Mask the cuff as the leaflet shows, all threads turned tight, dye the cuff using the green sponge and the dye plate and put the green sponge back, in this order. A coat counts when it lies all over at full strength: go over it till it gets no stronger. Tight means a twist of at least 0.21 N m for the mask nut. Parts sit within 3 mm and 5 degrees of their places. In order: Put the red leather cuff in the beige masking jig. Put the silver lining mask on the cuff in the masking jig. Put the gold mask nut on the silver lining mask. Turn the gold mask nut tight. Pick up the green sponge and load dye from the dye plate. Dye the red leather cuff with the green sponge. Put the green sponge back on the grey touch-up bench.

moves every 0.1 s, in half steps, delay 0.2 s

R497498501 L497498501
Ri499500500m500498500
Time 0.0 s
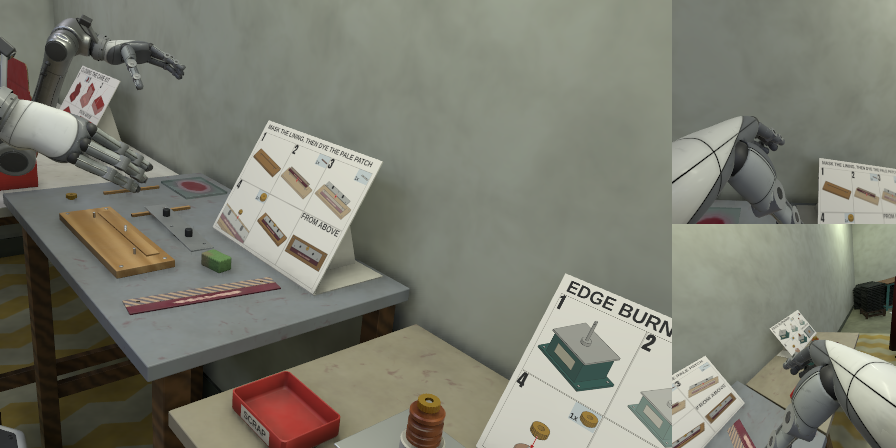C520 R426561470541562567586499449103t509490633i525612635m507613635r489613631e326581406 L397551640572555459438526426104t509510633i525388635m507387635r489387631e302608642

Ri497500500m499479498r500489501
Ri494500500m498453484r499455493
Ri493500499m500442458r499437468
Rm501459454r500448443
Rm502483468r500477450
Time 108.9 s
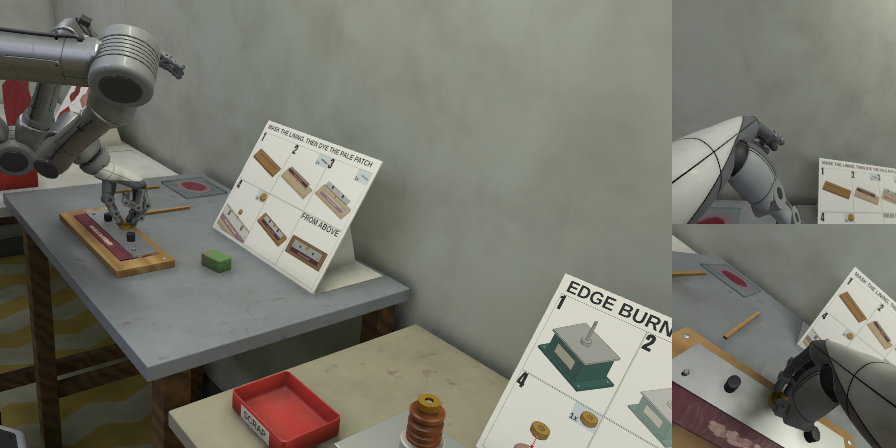C520 R393625580500600501579499561009t517538633i526562633m506566635r489547560e420530504 L397551640572556459438526426104t509510633i525388635m507387635r489387631e302608642

R501476498501494498500t498491502i500510502m501506500r500497510e499474497
R499460497t498486502i501514502m501511500
R498458499t498487501i501510501
R496466498t499494500i500504500m500504500
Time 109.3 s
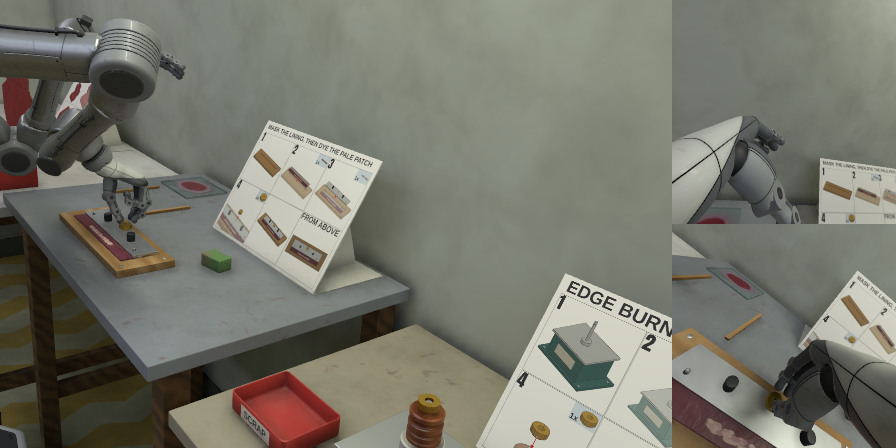C520 R394621580500600501576500565023t515531634i526571635m507571635r489543570e420526502 L397551640572556459438526426104t509510633i525388635m507387635r489387631e302608642

R498476499t500499500
R498486499
hold
hold
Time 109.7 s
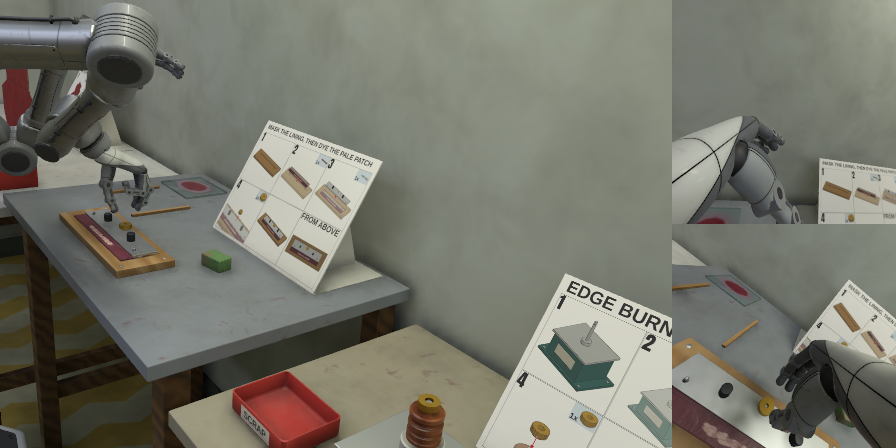C520 R393616580500600501576500565033t514526634i526575635m507575635r489543571e420522501 L397551640572556459438526426104t509510633i525388635m507387635r489387631e302608642

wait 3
R497500501
hold
R497500501
hold
hold
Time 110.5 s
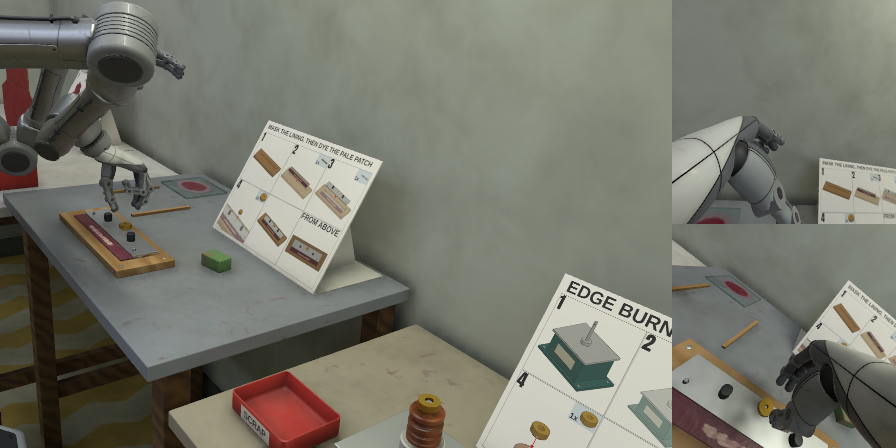C520 R393616580500600500576500565033t514526635i526575635m507575635r489543571e420522501 L397551640572556459438526426104t509510633i525388635m507387635r489387631e302608642

R498500499
Rt500499500i500503501m500498499
Rt498490502i498514503m499487491
Rt496477501i495526501m498477473
Rt495470499i494527499m499475455
Rt496475497i494521497m499487458
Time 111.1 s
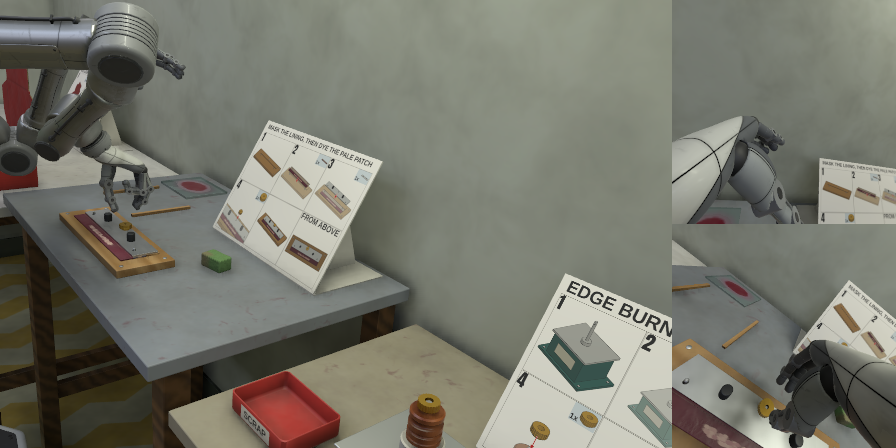C520 R393616580500600500576500565036t514523635i525580637m507571632r489543571e420522501 L397551640572556459438526426104t509510633i525388635m507387635r489387631e302608642

Ri496513497
Ri496506498m502499493
Ri498502499m501500497
Rt500501500i498500500
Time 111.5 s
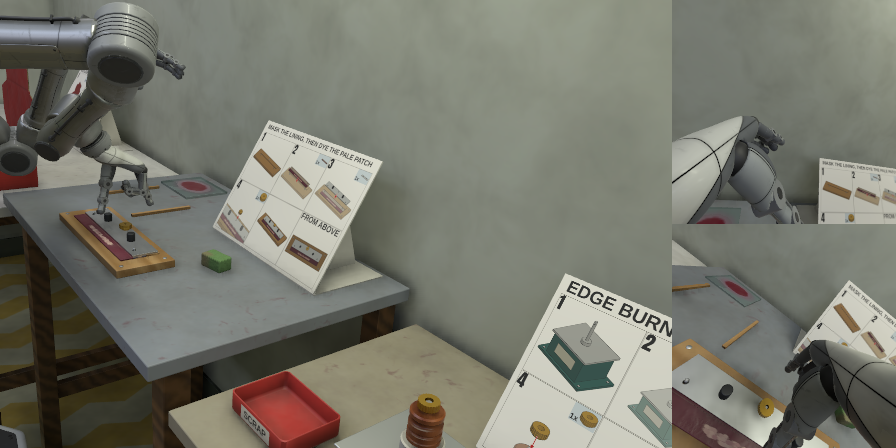C520 R393616580500600501576500565072t509491633i518611635m506547582r489543571e420522501 L397551640572556459438526426104t509510633i525388635m507387635r489387631e302608642

R509494493503500503500t501505500i500496501
R526486483510500508500t500503501i500494502
R551484471516502513500t500512502i500485503m500500499r500500499e497494402
R568490460523504518500t501502500i500497500m500500501r500500501e491500373
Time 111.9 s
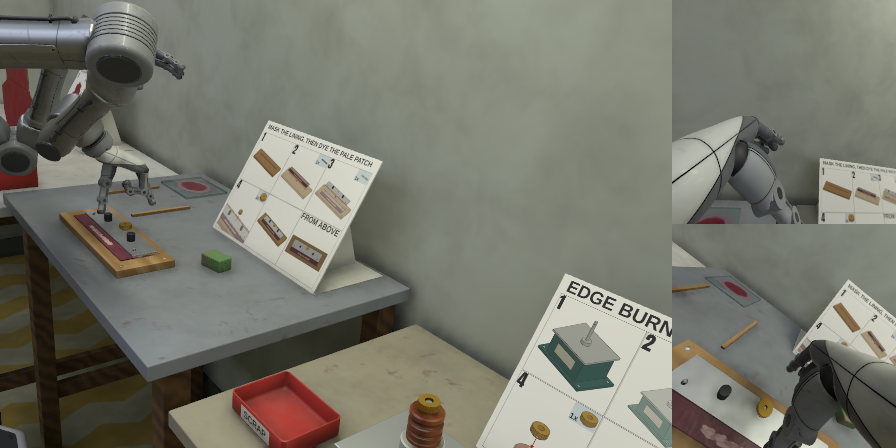C520 R396615579498600503576500565067t509494634i517609635m507547580r489543571e420521496 L397551640572555459438526426104t509510633i525388635m507387635r489387631e302608642

R579496454527504519500t501502499i500499499m500500501e482506370
R582500453529502520500t500499499i500502499r500500501
R583502454528502522500t501503500i500497500
R583506454528502522500t501505500i500496500
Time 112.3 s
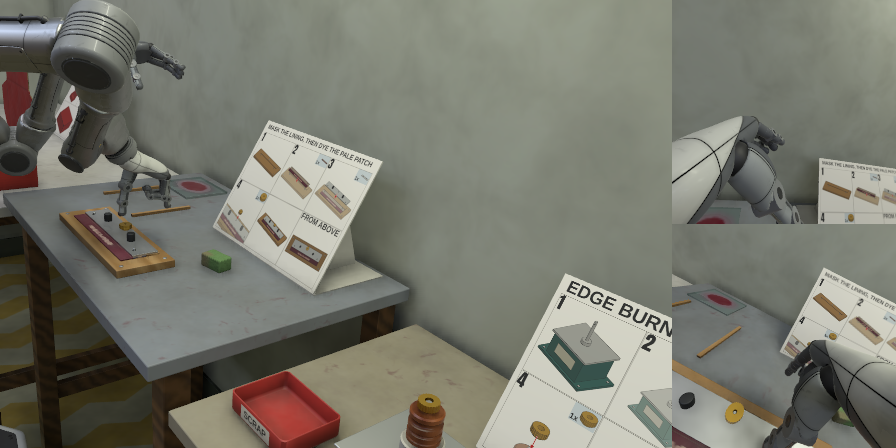C520 R408613573487598517578499563060t510498634i516603636m507547581r489543572e419521477 L397551640572556459438526426104t509510633i525388635m507387635r489387631e302608642

R583508456529504520500t501508500i500493500
R581512455529504520500t500504500i500497500m500500499
R579516454529504520500t500514500i500487500m500500497r500500497
R579520454529502520500t500501500i500501500m500499500r500500499
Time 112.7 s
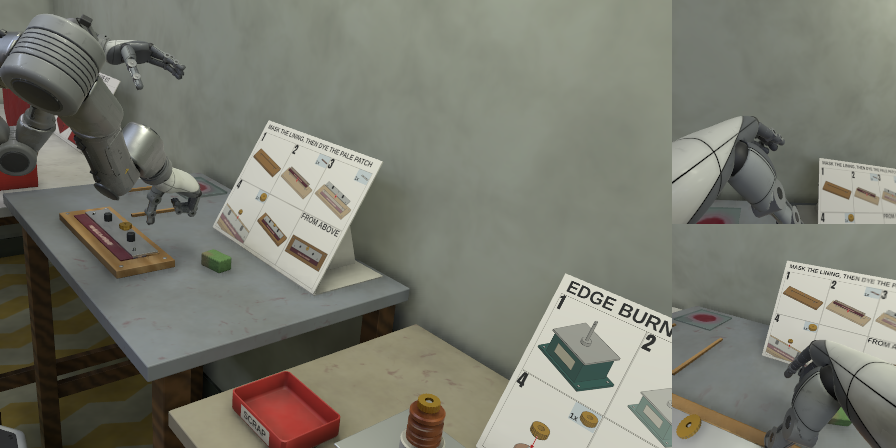C520 R425614565473589535579499562051t511505634i516597636m507547581r489543572e412526456 L397551640572556459438526426104t509510633i525388635m507387635r489387631e302608642

R579524454529504520500t500502500i500500499m500500501
R577528458528504522500t500501499i500499499r500500502
R566530464525504519500t501507500i500492500r500500501
R555530470522504515500t502509500i500495500
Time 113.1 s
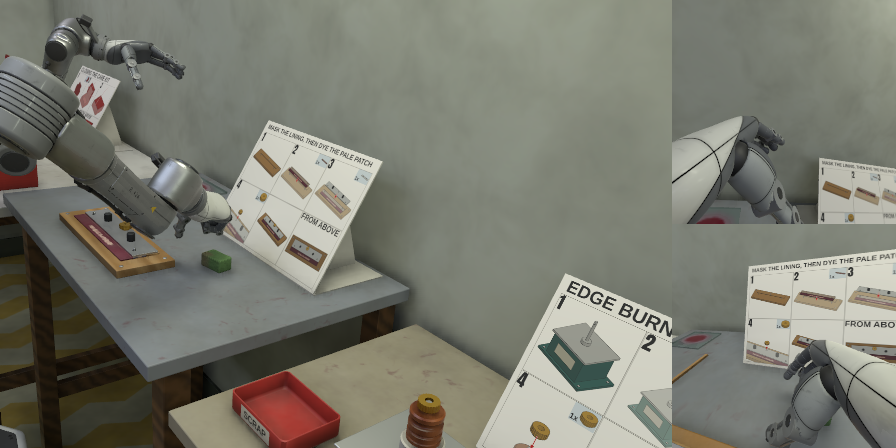C520 R443619555459574553580500560043t512510634i516593635m507547580r489543571e406542445 L397551640572556459438526426104t509510633i525388635m507387635r489387631e302608642

R536528480517504511500t501503500i500495500
R522522487512502507500t500501500i500495500
R511516494507502505500t500501500i500495500
R503508497t500501500
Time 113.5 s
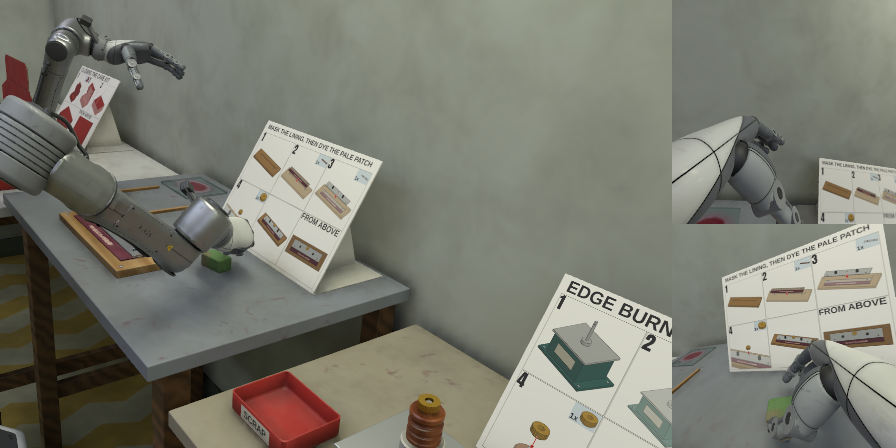C520 R451624551454564562581500559033t513517634i516586635m507547580r489543571e405551445 L398551640572556459438526426104t509510633i525388635m507387635r489387631e302608642

R500504500t501502500
Rt500503500i500495500
Rt501512499i501487498m500500497r500501498
R498498499t500501500i500501500m500499500r500501500
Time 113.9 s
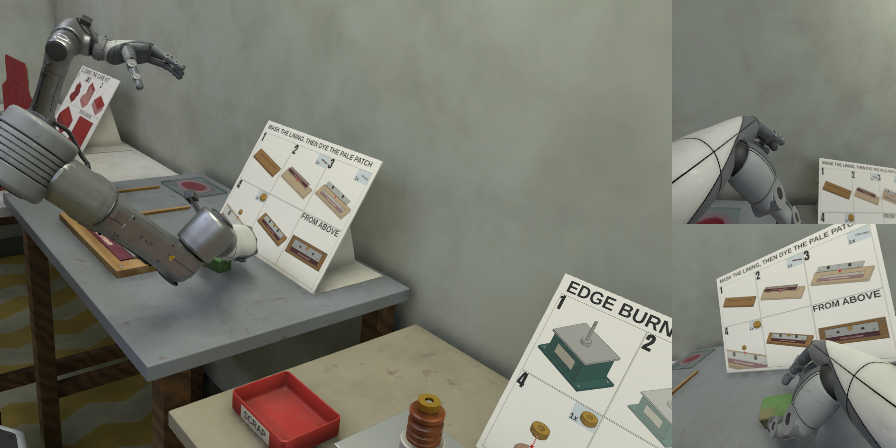C520 R453626551454562564581500559029t513518634i517581635m507547580r489543571e405554446 L397551640572556459438526426104t509510633i525388635m507387635r489387631e302608642

Rm500500501r500500501
Ri499507501
hold
hold
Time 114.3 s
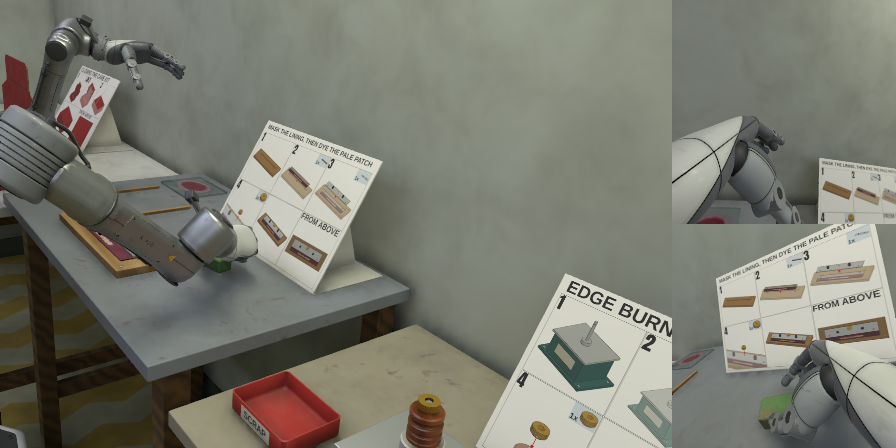C520 R453626550454562564581500559028t514520634i516582636m507547580r489543572e405554446 L397551640572556459438526426104t509510633i525388635m507387635r489387631e302608642

R496496500
R495496502
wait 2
R497496501
hold
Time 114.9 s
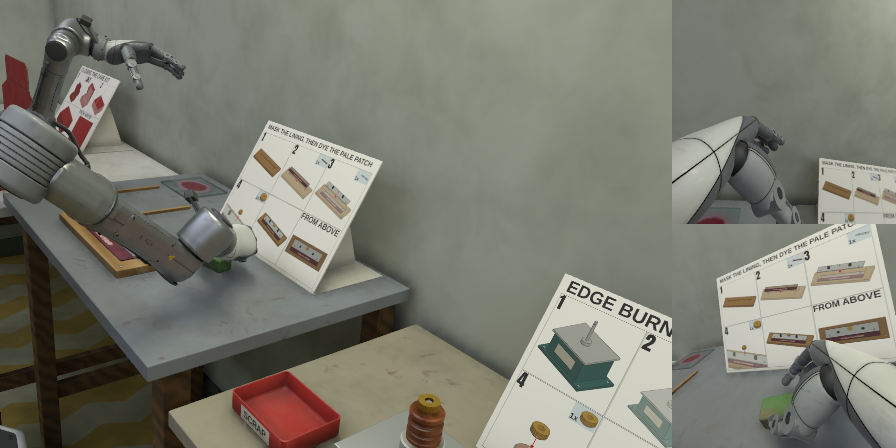C520 R453626551454562564581500559028t513520634i516582636m507547581r489543572e405554446 L397551640572556459438526426104t509510633i525388635m507387635r489387631e302608642

R497500503
R490510509502498501500
R488518514
R488524513
R493522508t500503500i500497500
R495518502t501506500i500494500
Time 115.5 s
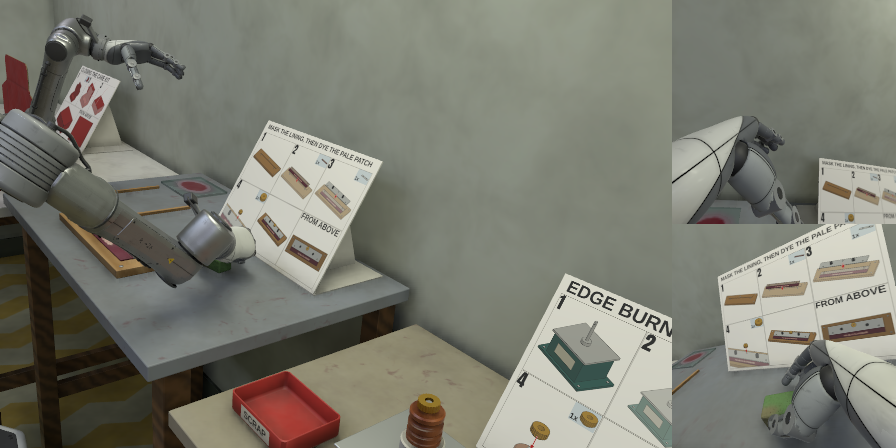C520 R451629553453561564580500560028t513520634i516582636m507547581r489543572e405557448 L397551640572556459438526426104t509510633i525388635m507387635r489387631e302608642

R496510500t502509500i500491500
R497504501501498498500t502511500i500489500
Rt502510500i500494500
Rt500504500i500493500
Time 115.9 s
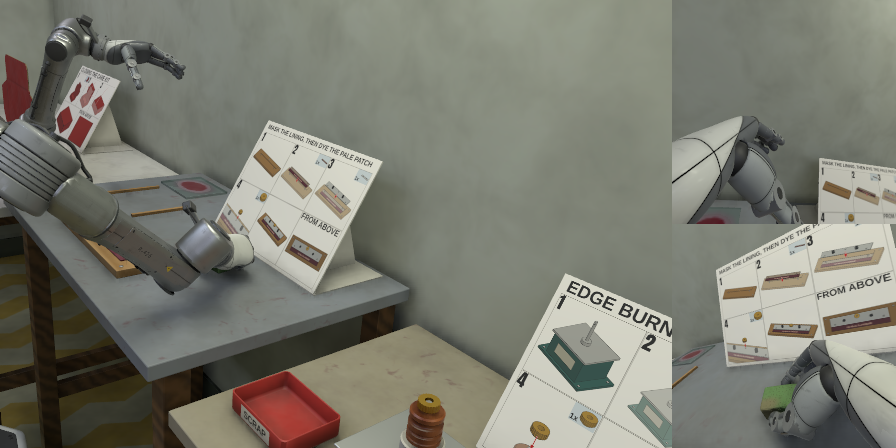C520 R451632553453561564580500560019t514525634i516575636m507547580r489543572e405560449 L397551640572556459438526426104t509510633i525388635m507387635r489387631e302608642

Rt501504499i501492498r500500499
Rt501511497i502485496m500500497r500500497
Rt502519495i503481494
Rt502519495i503483495m500500497r500500497
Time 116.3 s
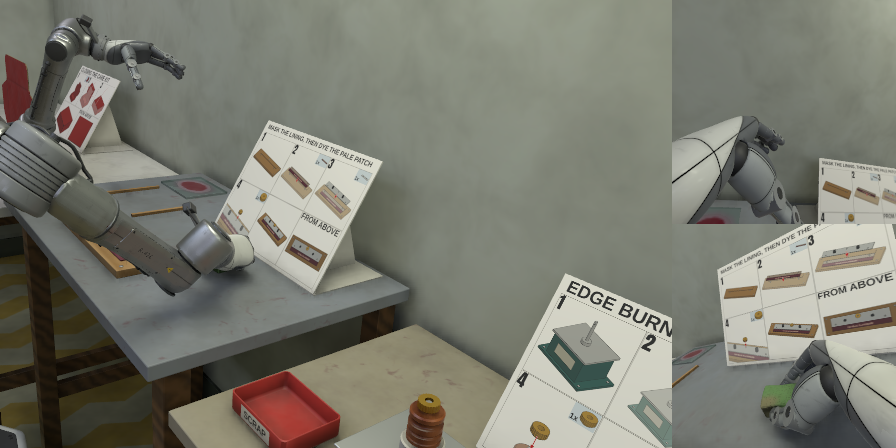C520 R451632553452561563580500560013t515528635i517569636m507547580r489544571e405560449 L397551640572556459438526426104t509510633i525388635m507387635r489387631e302608642

R496496500t501516495m500500497r500500497
R496488500t501514496i502487496m500500497r500500497
R497478501t501514496m500500497r500500497
R497466501t501513496m500500497r500500497
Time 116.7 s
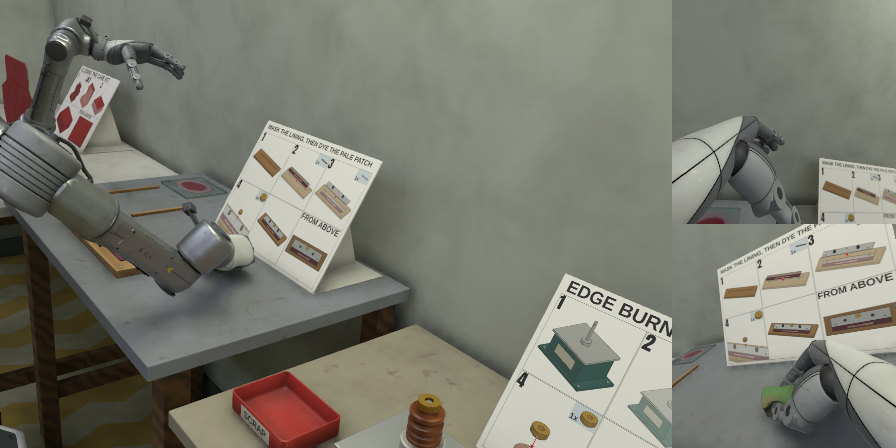C520 R451632553453561563580500560003t516535633i518562634m507547576r489544567e405559448 L397551640572556459438526426104t509510633i525388635m507387635r489387631e302608642

R497464501t501512497i502489496m500500497r500501497
R498472499t501509498i501492497m500500497r500501497
R497482501t500506499i500495499m500500497
Rt500504499i499497499m500501497r500501498
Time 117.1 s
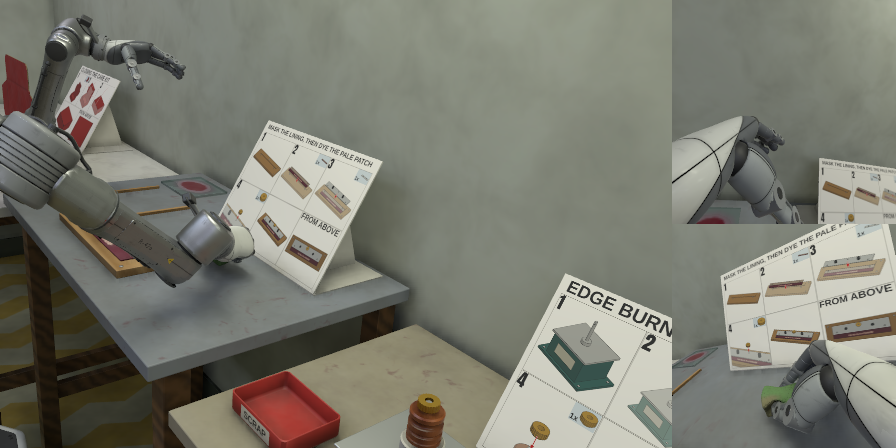C520 R451627553453561563580499560003t516535633i518562635m507548572r489544564e405556447 L397551640572556459438526426104t509510633i525388635m507387635r489387631e302608642

Rt500504499i500497499m500500499r500501500
Rt500504499m500500502r500500502
Rt500504499i500496499m500499504r500499504
R491498505500502500500t500503500i500497500m500499505r500499504
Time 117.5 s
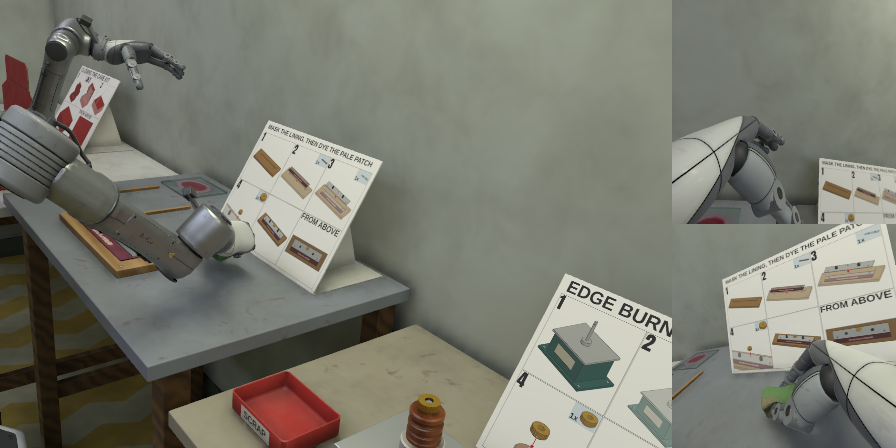C520 R451625553453561563580499560007t516532634i517565635m507548569r489545561e405554447 L397551640572556459438526426104t509510633i525388635m507387635r489387631e302608642

R474496517500504500500m500500504r500499504
R455496538500506500500m500500504
R443494566500508500500r500500503
R441494588500512500500m499500502
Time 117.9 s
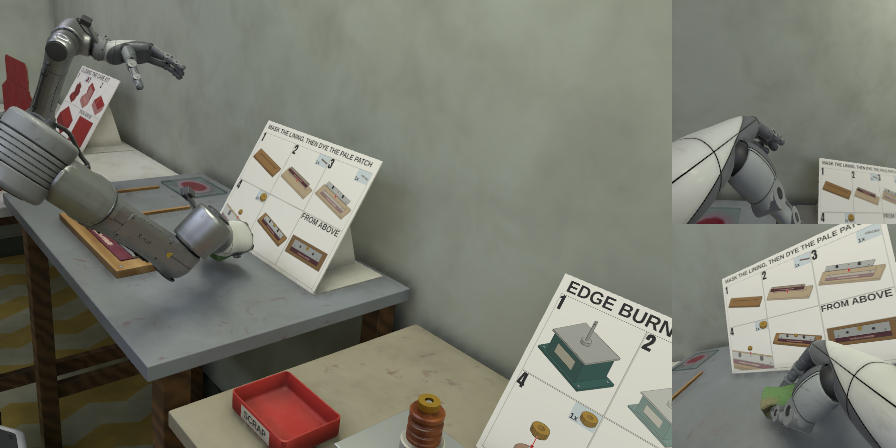C520 R449625554453561564581500559010t515530635i516567637m507547574r489544566e405555446 L398551640572556459438526426104t509510633i525388635m507387635r489387631e302608642

R444492600500512500500
R448492602500512500500m500500501r500500501
R452494603500512500500m500500501
R454494604500512500500e507556568
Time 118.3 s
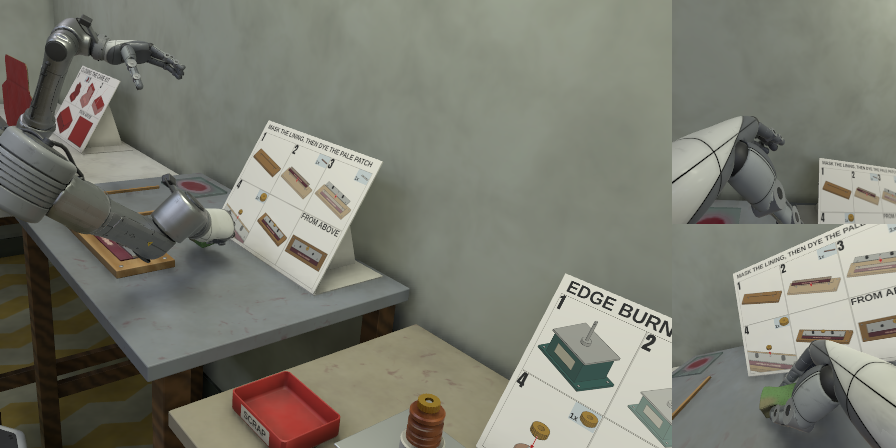C520 R437624573458561568585500552011t515530635i516567637m506547577r489544569e404566451 L397551640572556459438526426104t509510633i525388635m507387635r489387631e302608642

R457494606499512497500m500500501e508554577
R459494606499514497500e505554584
R459496606500514500500e501554589
R461494607501512498500e498550596
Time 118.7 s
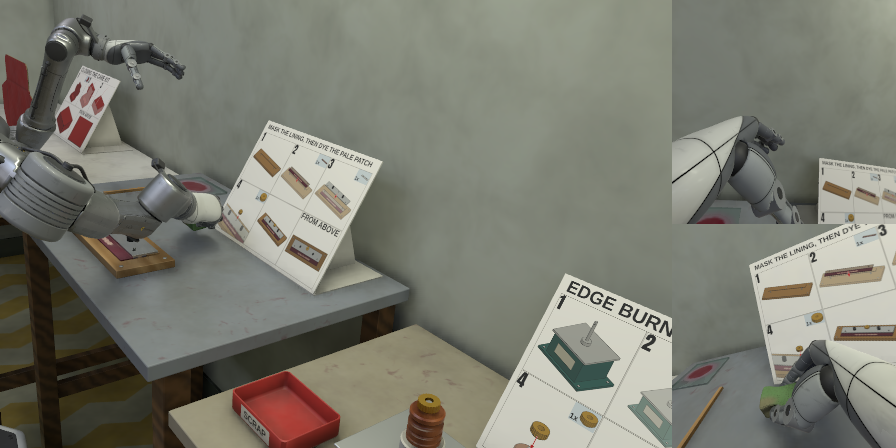C520 R429623595464561570589500545011t515530635i516567637m507547578r489544570e405577466 L397551640572556459438526426104t509510633i525388635m507387635r489387631e302608642

R464496606501512498500e492548600
R464496606500512500500r500500501e487544607
R464498606500514500500e482540609
R465498609501514498500e478534614
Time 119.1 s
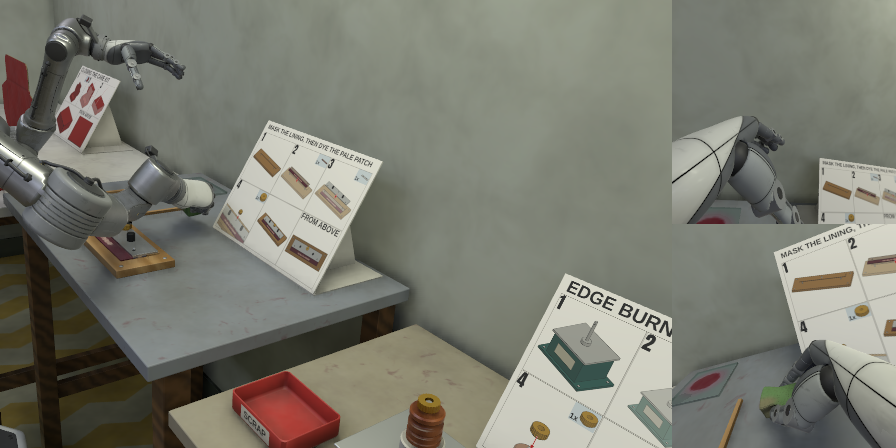C520 R422623617471561574593500537011t515530635i516567637m507547579r489544570e404587485 L397551640572556459438526426104t509510633i525388635m507387635r489387631e302608642

R467500608501512498500
R469500608500512500500
R470502606498514499500e460518620
R472504607499514497500e455510622
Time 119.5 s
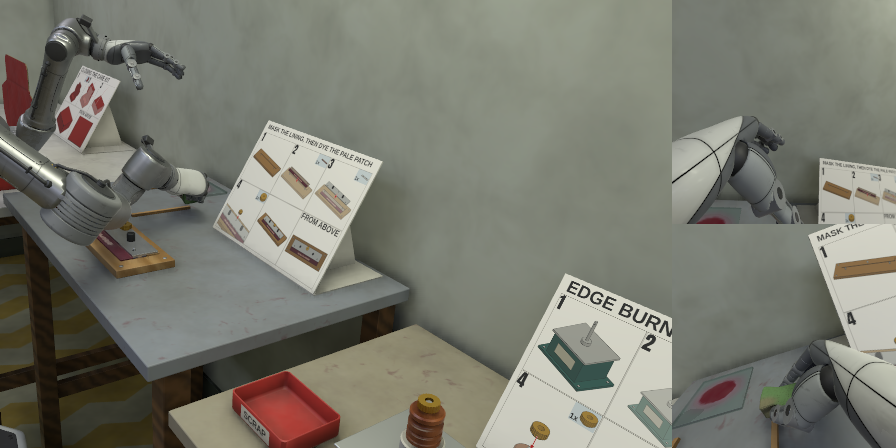C520 R416623637476561576595500530011t515530635i516567637m507547579r489544570e400592503 L397551640572556459438526426104t509510633i525388635m507387635r489387631e302608642

R476506607501512498500e449502622
R478508608501512498500e440496622
R481512607501514498500e432486626
R487516602500514500500
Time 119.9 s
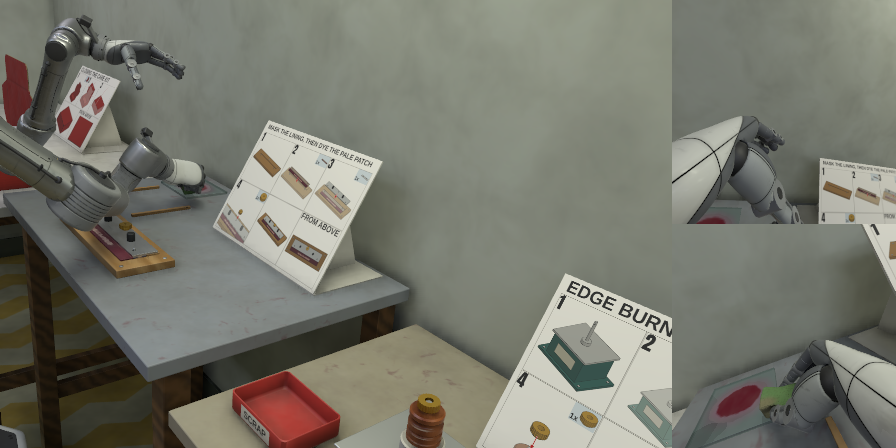C520 R410624662483561577598500521011t515530635i516567637m507547579r489544570e388594533 L397551640572556459438526426104t509510633i525388635m507387635r489387631e302608642

R492520589500512500500e428466615
R499522566501510498500e442458595
R502518531e466470557
R505514504e486484524
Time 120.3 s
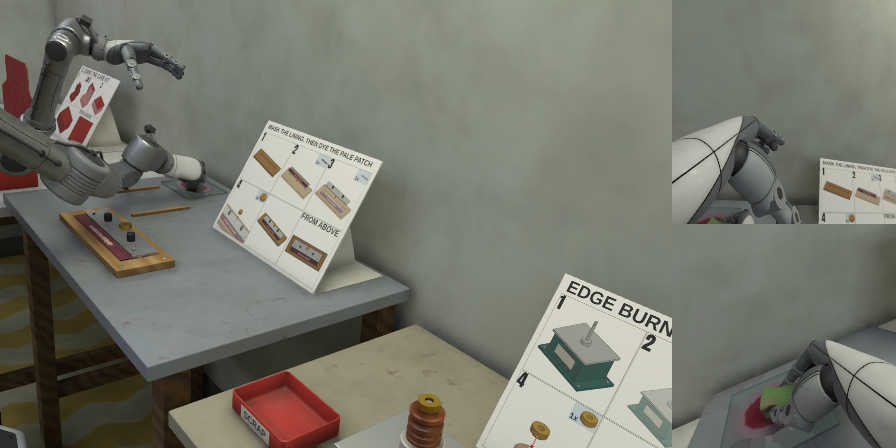C520 R408628683490561578599501513011t515530635i516567637m507547579r489544570e374587555 L397551640572555459438526426104t509510633i525388635m507387635r489387631e302608642

R504510495e496492511
R504508495e498492510
Re500494506
hold
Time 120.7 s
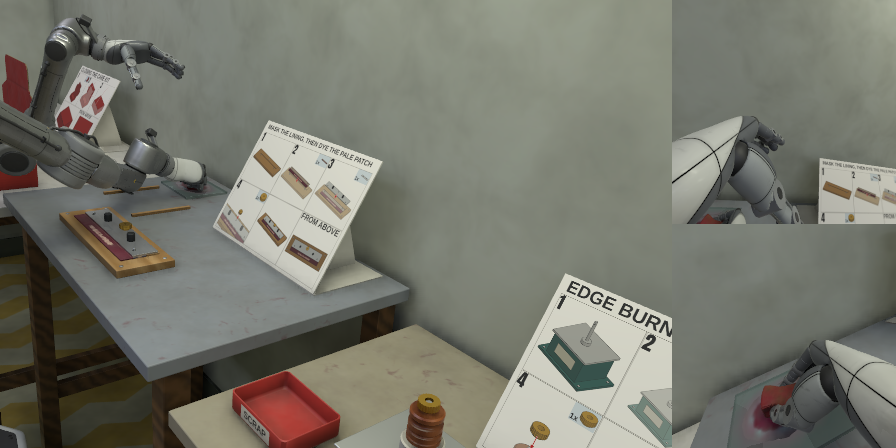C520 R408631686492561579599500511010t515530635i516567637m507547579r489544570e373585558 L397551640572555459438526426104t509510633i525388635m507387635r489387631e302608642

hold
hold
R500496474498498499500e534496475
R496488447496496499500e564500442
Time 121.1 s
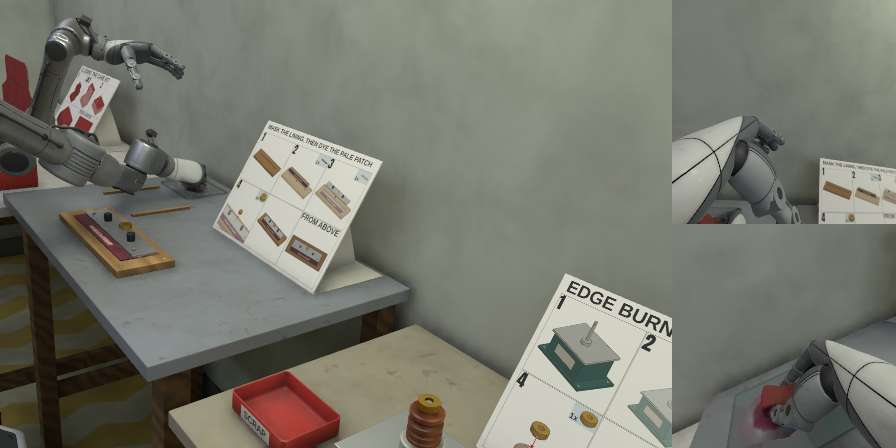C520 R408631686492561579599500511010t515530635i516567637m507547578r489544570e374585558 L397551640572555459438526426104t509510633i525388635m507387635r489387631e302608642

R496482414494492500500e584506409
R491476395494490500500e582506393
R486474384494488500500e578500387
R484476386494488498500e568494391
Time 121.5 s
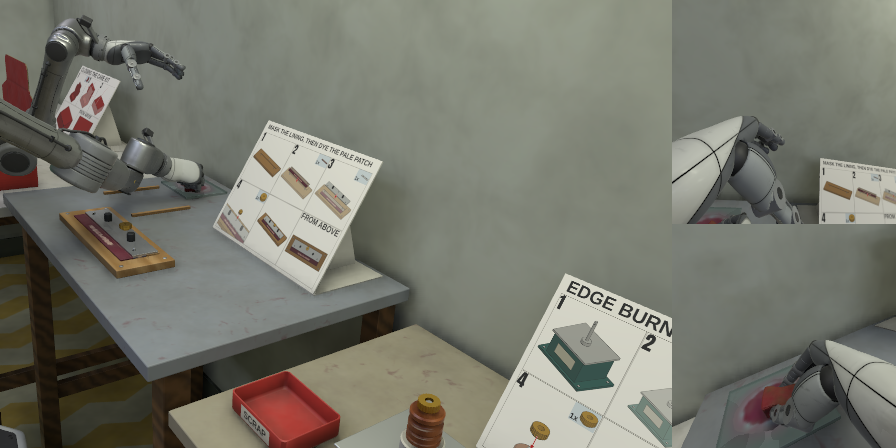C520 R407629674490563577599499514010t515530635i516567637m507547579r489544570e389586542 L397551640572555459438526426104t509510633i525388635m507387635r489387631e302608642

R486480386494488498500e559490392
R487480387494488500500e551484395
R486482384492488499500e545480395
R486482384492488499500e540476395
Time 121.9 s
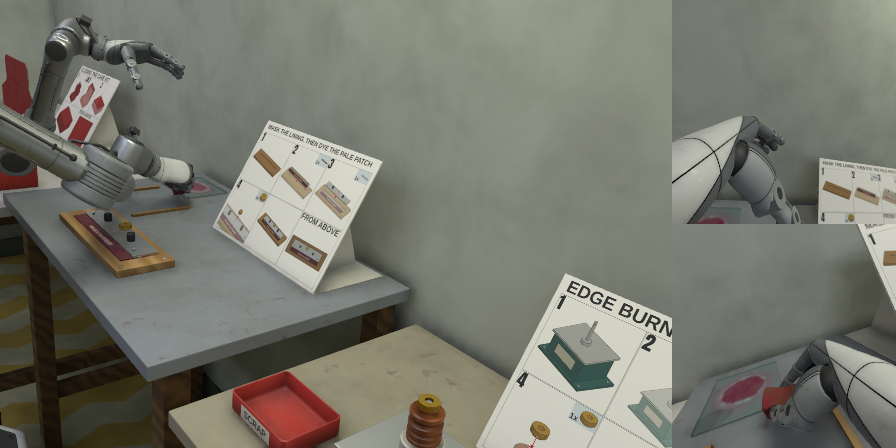C520 R404624651486566574598498520010t515530635i516567637m507547579r489544570e402584519 L397551640572555459438526426104t509510633i525388635m507387635r489387631e302608642

R486484384494488500500e534472395
R486484384494488500500
R486486384492488499500
R484488384492488499500e515464394
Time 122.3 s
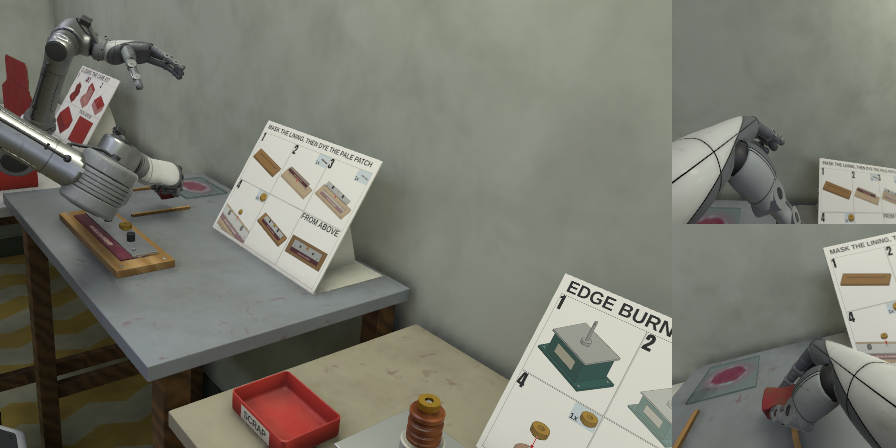C520 R402621631482569570596498526010t515530635i516567637m507547579r489544570e407581503 L397551640572555459438526426104t509510633i525388635m507387635r489387631e302608642

R486488384494488500500e510456394
R486488384494488500500e505454392
R486490384494488500500e497454391
R486492384492488499500e490450392
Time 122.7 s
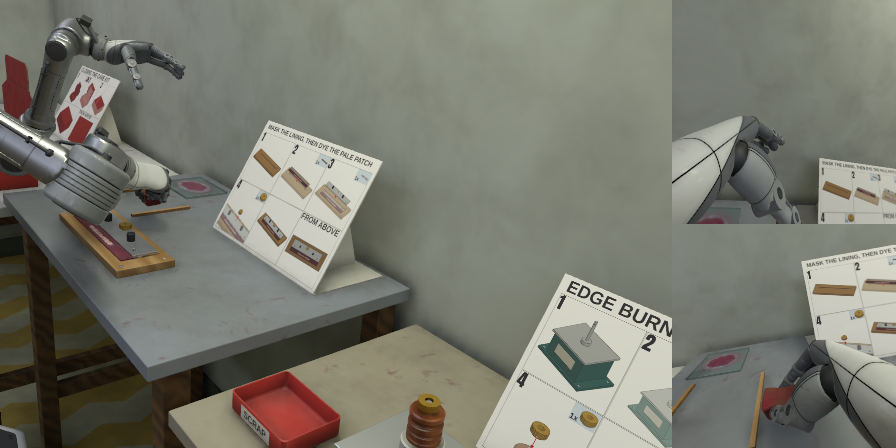C520 R399618604478573565594498534010t515530635i516567637m507547579r489544570e410572476 L397551640572555459438526426104t509510633i525388635m507387635r489387631e302608642

R486496384492488499500e481446391
R488496385494488500500e473444392
R489502383494488500500e464444393
R492506387494488500500e460440402
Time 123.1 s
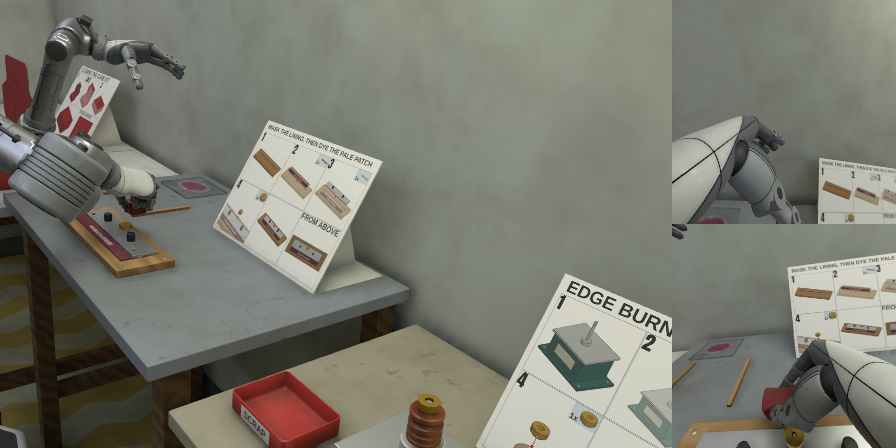C520 R396617581474576560591499541010t515530635i516567637m507547579r489544570e406562454 L397551640572556459438526426104t509510633i525388635m507387635r489387631e302608642

R495512401494490500500
R497518421494492500500
R500522446496494499500
R504522469498494499500
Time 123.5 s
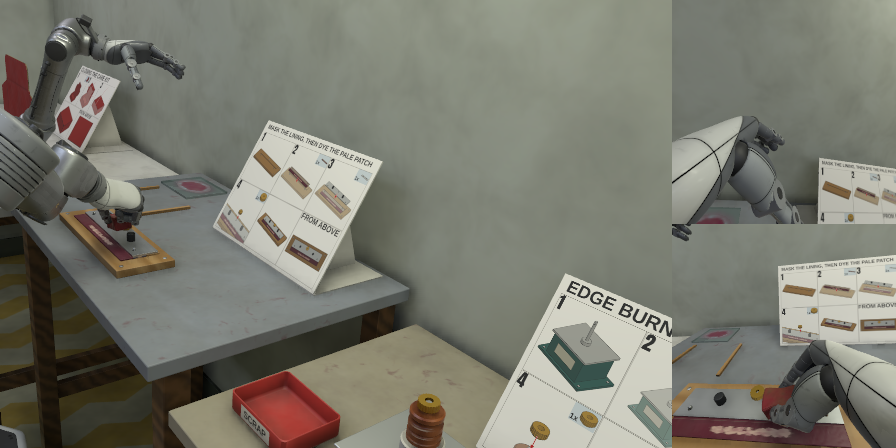C520 R395619559471579555588499547010t515530635i516567637m507547579r489544570e398552436 L397551640572556459438526426104t509510633i525388635m507387635r489387631e302608642

R503518486
R502510494
hold
R498500499498500499500
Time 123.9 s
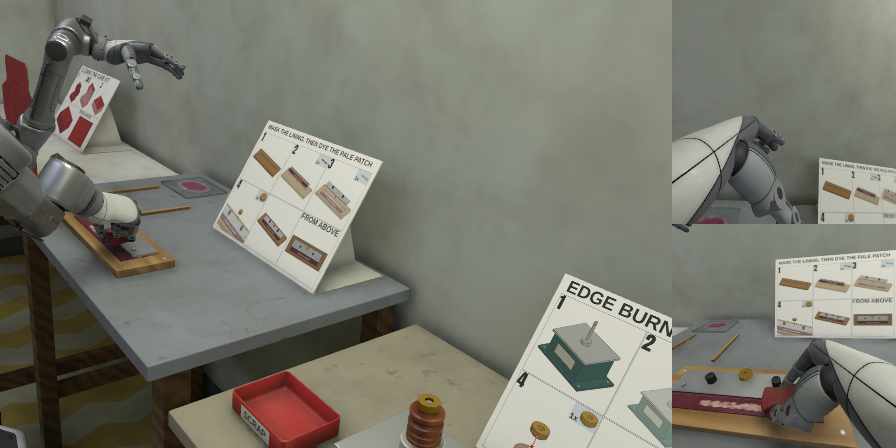C520 R396623553470579553587500550010t515530635i516567637m507547579r489544570e396552433 L397551640572556459438526426104t509510633i525388635m507387635r489387631e302608642

hold
hold
hold
R497508501
